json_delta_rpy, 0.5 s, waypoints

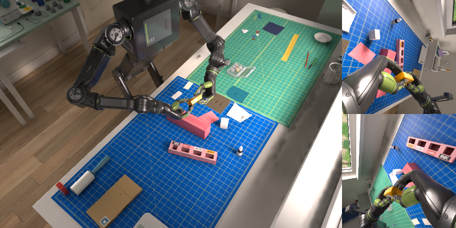R 451 -112 190, -1 100 0, 67 0 -75, 15, tips 15 31 124, 24 62 125, 6 62 125, -10 43 56, -22 42 51. L 451 -57 189, -1 -100 1, -65 1 76, 16, tips 15 -30 124, 24 -61 126, 6 -61 125, -10 -43 56, -22 -41 51. Base. Camera 1050 -655 1102, -51 37 -77, 63 77 -5

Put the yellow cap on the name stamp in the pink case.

{"right": {"position": {"x": 6.7, "y": -19.9, "z": -1.5}, "rotation": {"roll": -3.0, "pitch": 0.1, "yaw": 0.0}, "grip": 0.00, "thumb": {"thumb_x": 2.1, "thumb_y": 20.5, "thumb_z": -7.0}, "index": {"index_x": -1.6, "index_y": -8.0, "index_z": -3.1}, "middle": {"middle_x": -0.1, "middle_y": -10.4, "middle_z": -4.8}, "ring": {"ring_x": -0.1, "ring_y": 0.2, "ring_z": -0.1}, "little": {"little_x": 0.3, "little_y": 0.0, "little_z": -0.1}}, "left": {"position": {"x": 0.7, "y": 27.8, "z": 0.2}, "rotation": {"roll": -0.1, "pitch": 0.0, "yaw": 0.0}, "grip": 0.41, "thumb": {"thumb_x": -0.1, "thumb_y": 11.1, "thumb_z": -0.2}, "index": {"index_x": 0.0, "index_y": -13.1, "index_z": -0.7}, "middle": {"middle_x": 0.2, "middle_y": -12.0, "middle_z": -0.3}, "ring": {"ring_x": 0.0, "ring_y": 2.7, "ring_z": 4.7}, "little": {"little_x": 1.0, "little_y": 2.6, "little_z": 4.1}}}
